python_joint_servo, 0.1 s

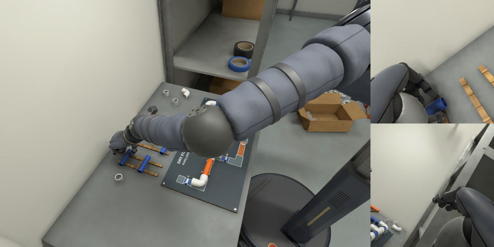R joints -47 39 -19 122 -4 33 13, 259 -102 151, 61 61 -50, 36 35 86, 96, tips 15 -12 123, 21 106 124, 4 106 125, -13 107 122, -28 104 102. L joints 32 73 -68 73 43 -26 62, 484 602 31, 0 0 -100, -86 -51 0, 14, tips 15 -26 124, 15 -67 125, 6 -43 75, -10 -40 66, -21 -39 59. Torso joints 842. Camera -36 718 700, 54 -41 -73, -61 -79 -1
right.servo_j([-0.819, 0.680, -0.326, 2.121, -0.062, 0.579, 0.230])
right.gripper.move(0.096)
right.move_thumb(0.015, -0.012, 0.123)
right.move_index(0.021, 0.106, 0.124)
right.move_middle(0.004, 0.106, 0.125)
right.move_ring(-0.013, 0.107, 0.122)
right.move_little(-0.028, 0.104, 0.102)
left.servo_j([0.565, 1.279, -1.181, 1.279, 0.752, -0.456, 1.090])
left.gripper.move(0.014)
left.move_thumb(0.015, -0.026, 0.124)
left.move_index(0.015, -0.067, 0.125)
left.move_middle(0.006, -0.043, 0.075)
left.move_ring(-0.010, -0.040, 0.066)
left.move_little(-0.021, -0.039, 0.059)
torso.move(0.842)

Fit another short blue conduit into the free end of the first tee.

left.servo_j([0.558, 1.265, -1.179, 1.263, 0.738, -0.449, 1.099])
left.move_middle(0.006, -0.043, 0.074)
